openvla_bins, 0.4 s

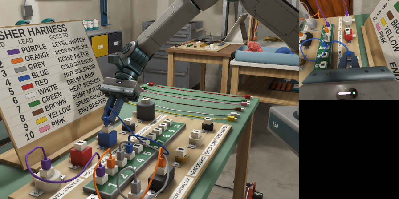R -116 52 912, -32 86 -41, -90 -14 42, 13. Base. Camera 417, 0 -95 -30

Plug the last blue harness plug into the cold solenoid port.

127 137 128 129 128 127 0 128 128 128
